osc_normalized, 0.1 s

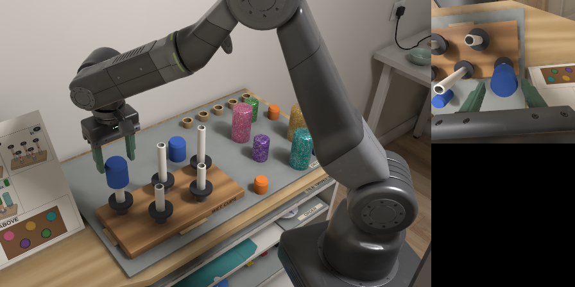R 381 444 191, 0 0 -100, -34 94 0, 64. Base. Camera -401 497 839, 74 -27 -62, -32 -95 3

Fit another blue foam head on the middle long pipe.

[0.055, -0.058, 0.046, 0.001, -0.001, -0.025, -0.16, 0.000, 0.000, 0.000]
